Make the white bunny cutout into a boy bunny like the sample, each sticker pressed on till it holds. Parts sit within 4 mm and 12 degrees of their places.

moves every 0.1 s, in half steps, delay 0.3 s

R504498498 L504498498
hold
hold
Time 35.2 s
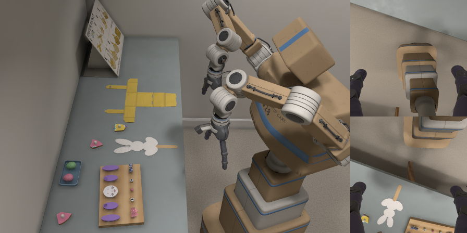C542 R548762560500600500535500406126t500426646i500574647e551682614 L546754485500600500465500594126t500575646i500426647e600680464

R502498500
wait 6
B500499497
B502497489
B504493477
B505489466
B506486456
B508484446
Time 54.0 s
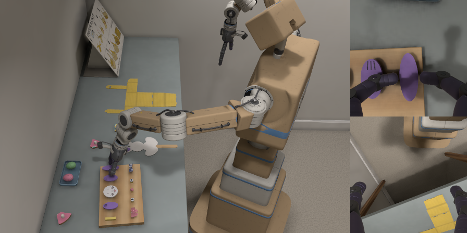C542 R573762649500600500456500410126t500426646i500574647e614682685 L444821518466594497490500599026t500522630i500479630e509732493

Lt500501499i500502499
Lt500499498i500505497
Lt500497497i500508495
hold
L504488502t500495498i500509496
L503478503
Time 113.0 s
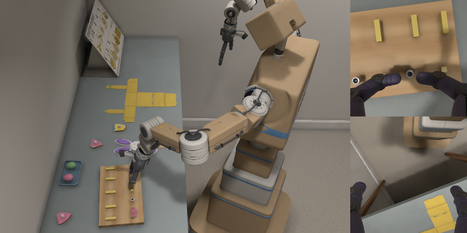C542 R573762649500600500456500410126t500426646i500574647e614682685 L467815502466594499497500600020t500518630i500482631e525728465

hold
L503496503
hold
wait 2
L503514500t500499500i500501500
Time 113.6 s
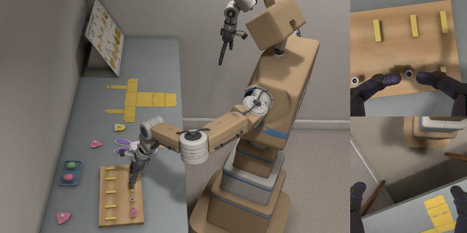C542 R573762649500600500456500410126t500426646i500574647e614682685 L467815502466594499497500600020t500518630i500482631e525728465

L503530500
L503528500
L503518500
L503508500
hold
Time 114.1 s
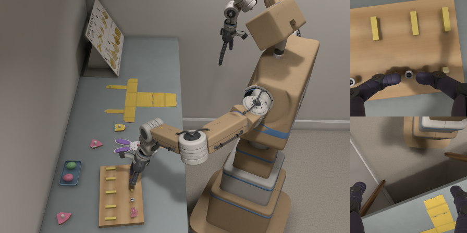C542 R573762649500600500456500410126t500426646i500574647e614682685 L467819502466594499497500600018t500518630i500483631e524730466

hold
hold
Lt500495500i500505500
hold
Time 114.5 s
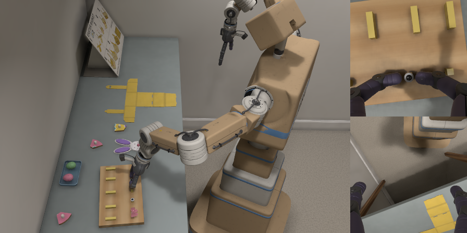C542 R573762649500600500456500410126t500426646i500574647e614682685 L467821502466594499497500600018t500517630i500483631e524731467

Li500505500
Lt500497500i500505500
Lt500502500i500505500
Lt500501500i500501500
Lt500499499i500503498
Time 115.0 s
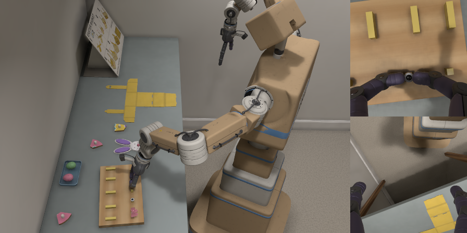C542 R573762649500600500456500410126t500426646i500574647e614682685 L467821502466594499497500600008t500513630i500488631e524731466

Lt500497498i500505497
L503496503
Lt500496498i500506497
L503492503i500507496
L503484500t500495498i500508496
L504474502i500509495
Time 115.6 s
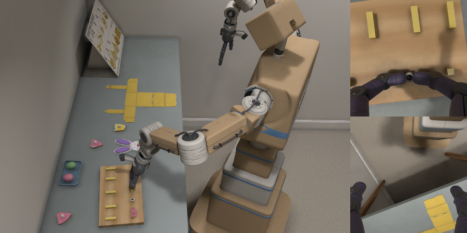C542 R573762649500600500456500410126t500426646i500574647e614682685 L467821502466594499497500600008t500513630i500489631e524731467

L502462506500502500500t500494497
L501452526
L501448551500502500500
L502456577499504498500e463468552
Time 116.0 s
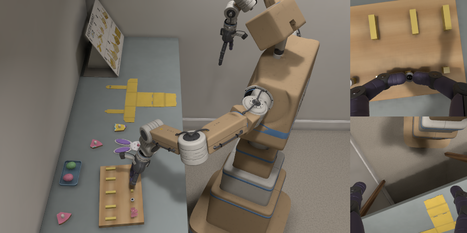C542 R573762649500600500456500410126t500426646i500574647e614682685 L467816503466594500498500600007t500513630i500489631e525729466

L502472592
L500484599500502500500
L502494601500504500500
L503496602
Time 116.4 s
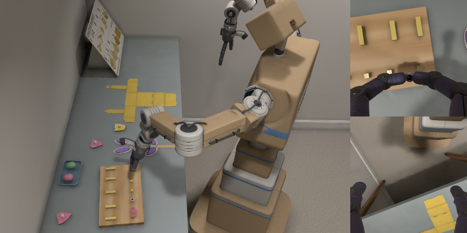C542 R573762649500600500456500410126t500426646i500574647e614682685 L467809515466594500500500600007t500513630i500489631e521725471

L502498601500504500500
L502504601
L502514598500504500500
L502528582501504502500
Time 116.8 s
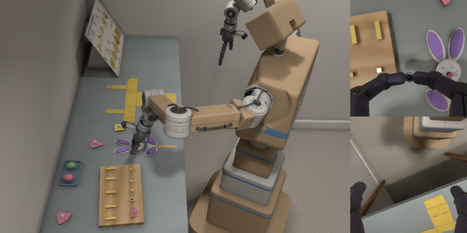C542 R573762649500600500456500410126t500426646i500574647e614682685 L467808539466594501503500600007t500513630i500489631e510722493

L502544561501504502500
L501548536
L501542517501502502500
L503526503
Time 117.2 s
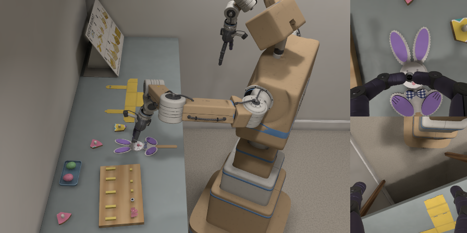C542 R573762649500600500456500410126t500426646i500574647e614682685 L467813556466594501505500600007t500513630i500489631e507724507

hold
L502498499
hold
hold
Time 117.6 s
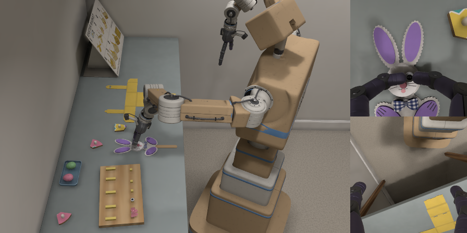C542 R573762649500600500456500410126t500426646i500574647e614682685 L467821559466594502506500600007t500513630i500489631e506730512

hold
hold
L503498497
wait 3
L502512499
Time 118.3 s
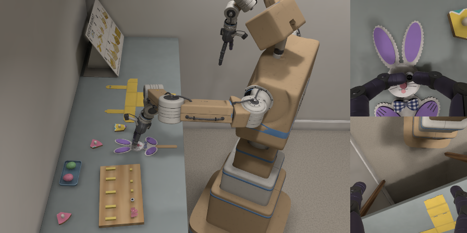C542 R573762649500600500456500410126t500426646i500574647e614682685 L467821559466594502506500600007t500513630i500489631e506730512

L502528499
L502528499
L504518499
L504506499500500500500
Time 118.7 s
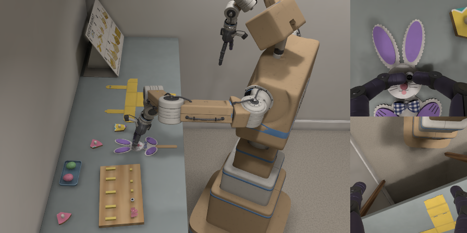C542 R573762649500600500456500410126t500426646i500574647e614682685 L467823559466594502506500600007t500513630i500489631e506731512

hold
hold
Lt500497498i500505498
L503502497t500500501i500501500
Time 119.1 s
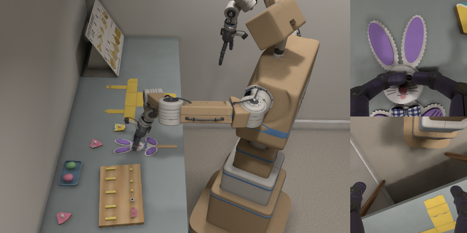C542 R573762649500600500456500410126t500426646i500574647e614682685 L466826559466594502506500600008t500513630i500489631e506733513

L504500499t500502500i500498500
L503496500t500505500i500496500
L504496502i500495500
L503496503t500503500i500495500
L504496505i500497500
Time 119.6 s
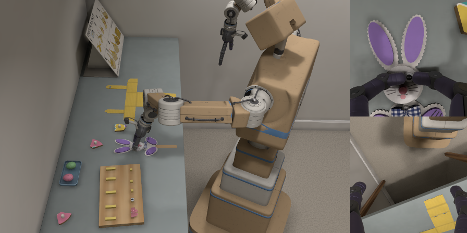C542 R573762649500600500456500410126t500426646i500574647e614682685 L467826559466594502506500600009t500514630i500488631e506733513

L502496506
L502496506
hold
L503496503
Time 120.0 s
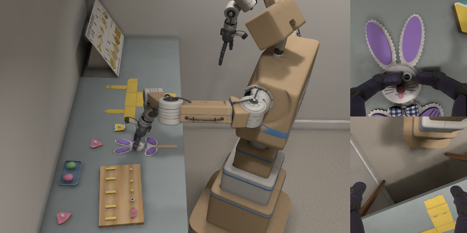C542 R573762649500600500456500410126t500426646i500574647e614682685 L467826560466594502506500600018t500518630i500483631e506733514

hold
hold
hold
L502496496
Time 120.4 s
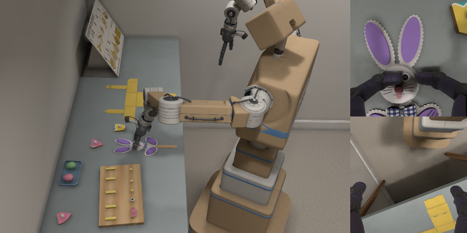C542 R573762649500600500456500410126t500426646i500574647e614682685 L467826561466594502506500600018t500518630i500483631e506733515

L502492493
L502486496e500488500
L502480499
L502464496500494500500
L502448487500488500500
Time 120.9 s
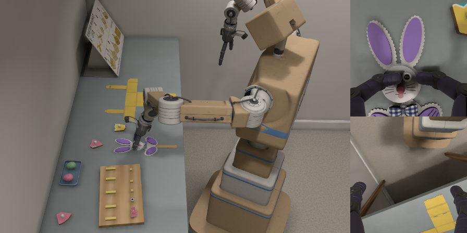C542 R573762649500600500456500410126t500426646i500574647e614682685 L467825560466594502506500600018t500518630i500483631e506733514

L505436462500478500500
L505432435499470498500
L506450411499466498500
L507472394499466498500e512476437
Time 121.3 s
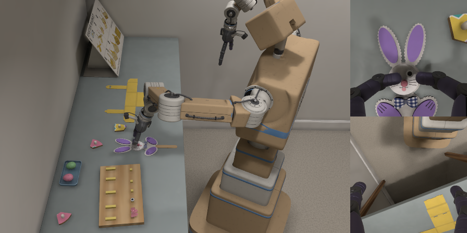C542 R573762649500600500456500410126t500426646i500574647e614682685 L467817558466594500500500600018t500518630i500483631e506728513

L506488387500466500500e515482435
L506494387498466501500e518492435
L508498389497466500500e519504436
L508498389499466498500e524506435
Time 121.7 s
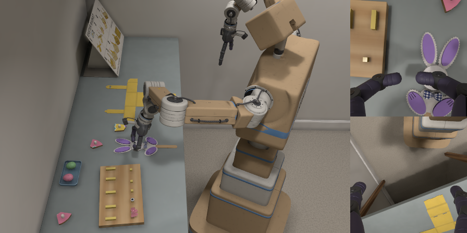C542 R573762649500600500456500410126t500426646i500574647e614682685 L468808538467594492475499597018t500518630i500483631e508722500

L508498389500466500500
L508498386500466500500
L508498389499466498500
L506500390497466500500
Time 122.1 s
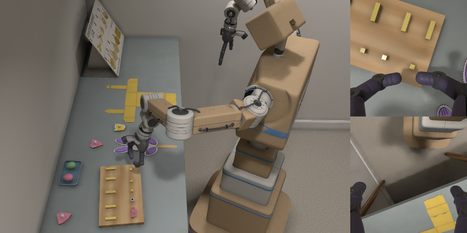C542 R573762649500600500456500410126t500426646i500574647e614682685 L469808513470594484452500587018t500518630i500483631e513721485

L505506401498468501500
L506516411498468501500
L505524438498474501500
L503526466498482501500
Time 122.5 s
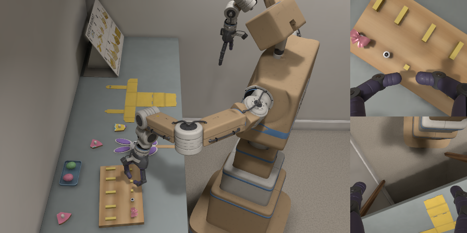C542 R573762649500600500456500410126t500426646i500574647e614682685 L470809487476594477429500571018t500518630i500483631e522725469

L502516487
hold
L504496502500500500500
hold
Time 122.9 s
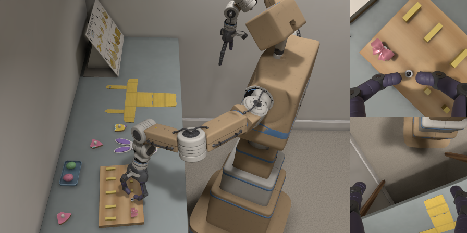C542 R573762649500600500456500410126t500426646i500574647e614682685 L470815477480594473420500560018t500518630i500483631e524727467

L503498503
L503514503
L503528503
L504526502
L504518502
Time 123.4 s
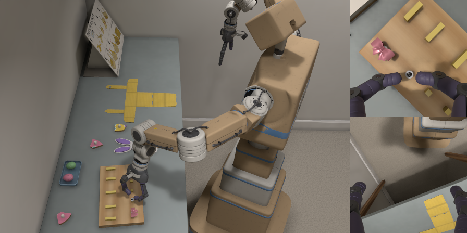C542 R573762649500600500456500410126t500426646i500574647e614682685 L470815477480594473420500560018t500518630i500483631e523728467

hold
hold
hold
hold
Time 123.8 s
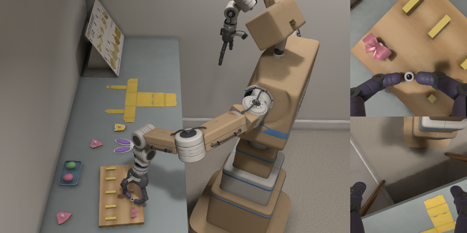C542 R573762649500600500456500410126t500426646i500574647e614682685 L471821478480594473420500560018t500518630i500483631e522730469

hold
L501496502
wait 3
Lt500494500i500505500
hold
Li500505500
Lt500497500i500505500
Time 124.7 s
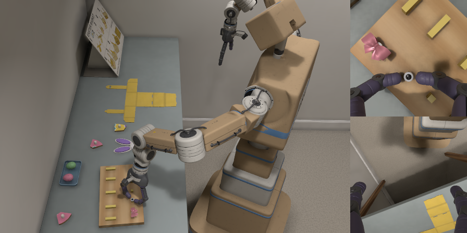C542 R573762649500600500456500410126t500426646i500574647e614682685 L470821478480594473420500560018t500518630i500483631e522730469

Lt500502500i500505500
Lt500501500i500502499
Lt500499498i500504497
Li500504496
L501492502t500496498i500506497
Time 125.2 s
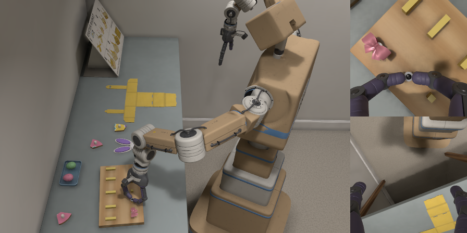C542 R573762649500600500456500410126t500426646i500574647e614682685 L471821478480594473420500560008t500513630i500488631e522730469

L504484502
L504472505
L502458509t500498499i500503499
L502450527
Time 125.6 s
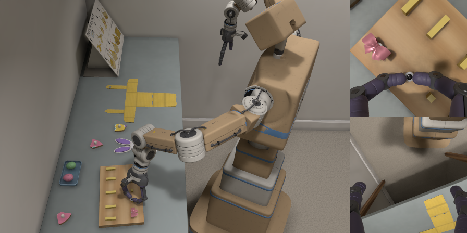C542 R573762649500600500456500410126t500426646i500574647e614682685 L470820478480594473420500560008t500513630i500489630e523729468

L501448560499502498500i500504498
L500458589499504498500t500497499e461466562
L497476602i500505498e457466576
L498486609500504500500t500498499i500504498e458472586
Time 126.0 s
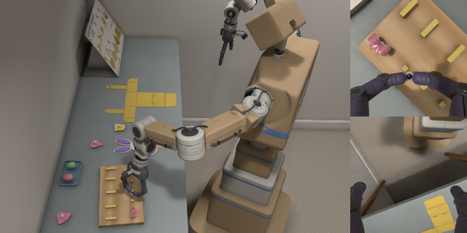C542 R573762649500600500456500410126t500426646i500574647e614682685 L470812482479594473420500560008t500513630i500489631e522727469

L498494609500504500500e461480593
L498496606e468482595
L499496611500504500500
L499496611e479496605
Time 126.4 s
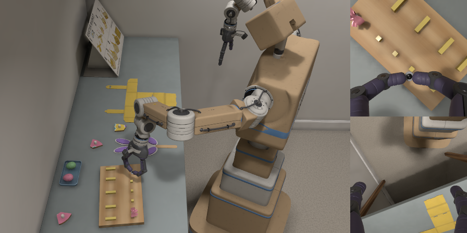C542 R573762649500600500456500410126t500426646i500574647e614682685 L469808504479594473422500563007t500513630i500489631e514721483

L499498611502504499500e487496605
L497502608e494502605
L498510606501504502500e500514605
L499526595501504502500
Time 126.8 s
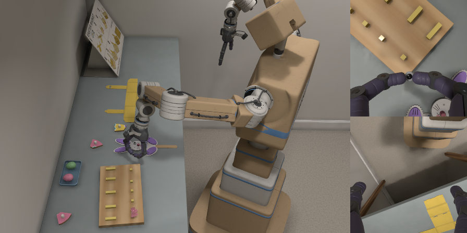C542 R573762649500600500456500410126t500426646i500574647e614682685 L468808527478594473423501564007t500513630i500489631e509718504

L500544571500504500500
L500552547501504502500
L500546521t500497498
L501528504501502502500i500505498
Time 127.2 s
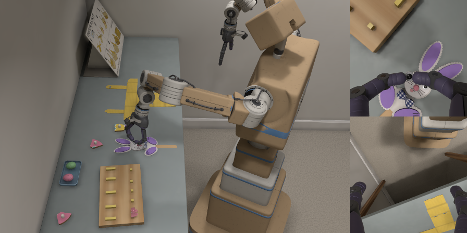C542 R573762649500600500456500410126t500426646i500574647e614682685 L468812549478594474425501566007t500513630i500489631e508720525

L502510499i500503498
hold
hold
hold
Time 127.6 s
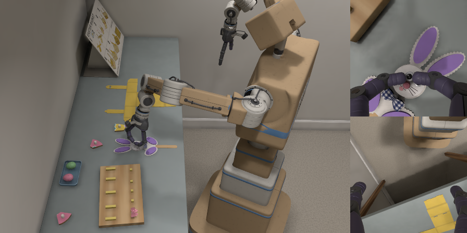C542 R573762649500600500456500410126t500426646i500574647e614682685 L467821553477594474426501568007t500513630i500489631e509728533

hold
L503498497
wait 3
L503514497
L503528497
L502526499
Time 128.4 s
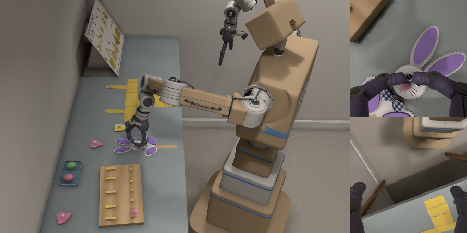C542 R573762649500600500456500410126t500426646i500574647e614682685 L467821553477594475426500568008t500513630i500489631e509728533

L502518499
hold
Li500505498
L503504497i500506498
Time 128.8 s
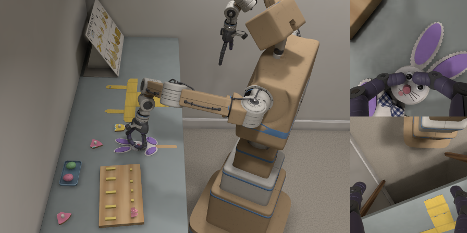C542 R573762649500600500456500410126t500426646i500574647e614682685 L467826553477594475426500568008t500513630i500489631e509731534

Lt500497499i500507498
Li500506498
Lt500499500i500502500
L503502497t500501500i500499500
L503498497t500503500i500497500
L505496496t500505500i500495500
L506494495
L507494496i500496501
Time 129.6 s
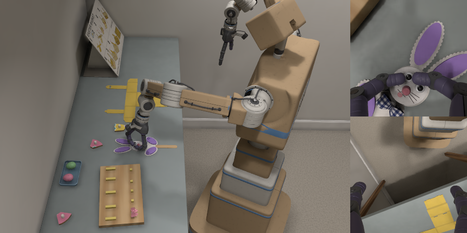C542 R573762649500600500456500410126t500426646i500574647e614682685 L467826553477594475426500568008t500513629i500488630e509732534

L507496496t500502501
L506498495
L506498495
L506496495
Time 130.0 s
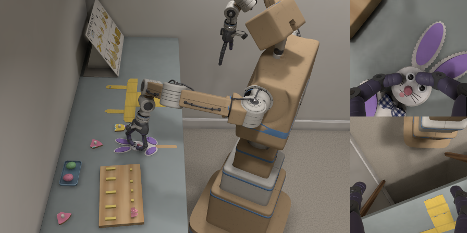C542 R573762649500600500456500410126t500426646i500574647e614682685 L468826553477594475426500568017t500518629i500483630e509731533

hold
hold
hold
L501496502t500511501i500488500
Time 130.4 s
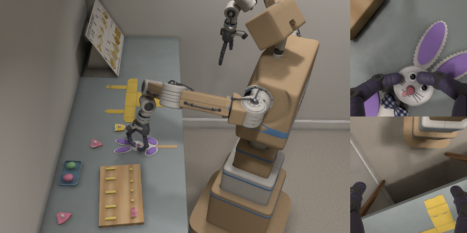C542 R573762649500600500456500410126t500426646i500574647e614682685 L469826552477594475426500568020t500519630i500482631e508731532

L498494504t500513502i500487500
L498488501i500489500
L502480499
L503464500t500501500
L504448499t500500499
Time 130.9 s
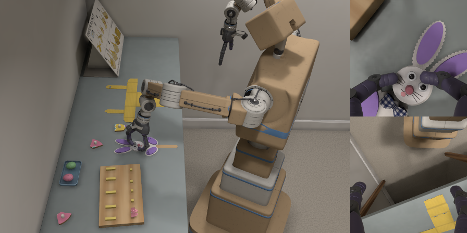C542 R573762649500600500456500410126t500426646i500574647e614682685 L468826552477594475426500568035t500527631i500475631e509731532

L509422495t500499498
L516404491e507432486
L534406487e514416483
L550428481e516426479
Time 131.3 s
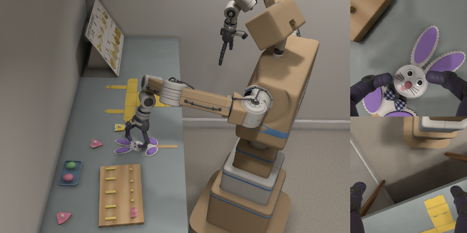C542 R573762649500600500456500410126t500426646i500574647e614682685 L468819553477594475426500568045t500532632i500470631e509726531

L551456480e511454475
L540482482e507476486
L522494489
hold
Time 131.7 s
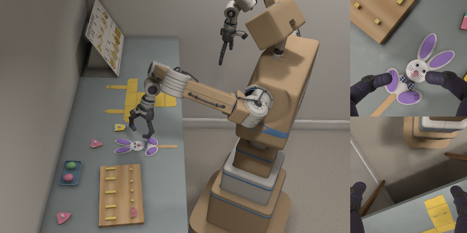C542 R573762649500600500456500410126t500426646i500574647e614682685 L474801550476594475427499568044t500531630i500470631e511710525

hold
hold
L504498499
hold
